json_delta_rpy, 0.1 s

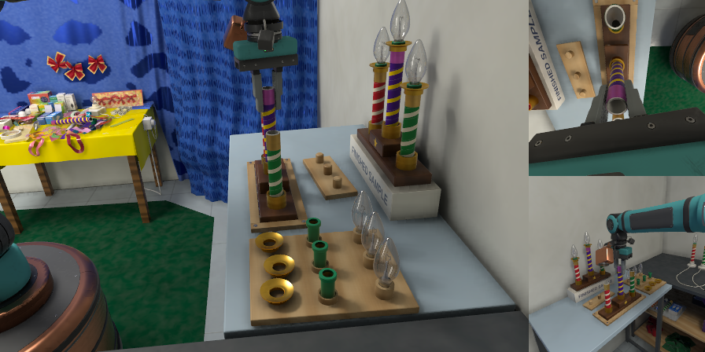R 803 -126 198, 0 0 -100, -99 -17 0, 25. Camera 739 -896 430, 5 89 -45, 99 -9 -6

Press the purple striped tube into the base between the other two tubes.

{"arm": {"position": {"x": -0.3, "y": -0.2, "z": -0.1}, "grip": 0.41}}
